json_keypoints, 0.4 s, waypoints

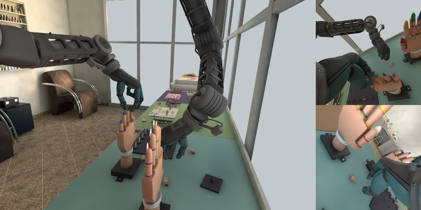R -134 -111 95, 20 -23 -95, 59 80 -7, 14, tips 15 26 124, 15 67 126, 6 43 74, -10 40 66. L 32 -57 231, -1 -1 -100, 64 77 -1, 9, tips 15 -34 124, 24 -57 125, 6 -59 125, -10 -42 56. Camera -503 283 425, 72 -63 -28, -66 -75 2
{"right": {"points": [-157.8, -82.9, 209.4, -144.1, -124.4, 96.3, -124.1, -97.2, 93.8], "thumb": [15.4, 26.3, 124.5], "index": [15.4, 67.2, 125.7], "middle": [6.4, 43.3, 74.2], "ring": [-9.8, 40.3, 66.0]}, "left": {"points": [32.3, -55.9, 350.9, 40.8, -45.6, 230.7, 22.4, -67.8, 231.0], "thumb": [14.7, -34.1, 124.1], "index": [23.6, -57.2, 125.4], "middle": [5.7, -58.8, 125.1], "ring": [-10.2, -42.0, 55.7]}}

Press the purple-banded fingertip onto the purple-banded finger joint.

{"right": {"points": [-159.0, -71.4, 163.3, -137.3, -106.3, 49.3, -118.9, -78.6, 49.3], "thumb": [15.5, 26.7, 124.5], "index": [15.3, 66.9, 125.6], "middle": [6.3, 43.4, 74.4], "ring": [-9.8, 40.4, 65.8]}, "left": {"points": [32.8, -55.7, 351.1, 38.7, -48.9, 231.0, 26.0, -64.3, 231.2], "thumb": [16.1, -46.9, 120.3], "index": [22.1, -50.1, 122.9], "middle": [5.5, -52.4, 122.3], "ring": [-10.2, -41.7, 56.4]}}
